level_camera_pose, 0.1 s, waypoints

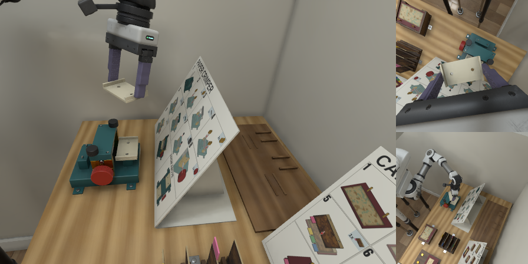R -141 208 466, -17 97 -20, -74 1 67, 89. Base. Camera 480, 4 57 82, 100 -7 0
R465552366483597480426501567089 B500500500

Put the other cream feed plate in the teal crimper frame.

R439570369476596491465500594078 B500499500
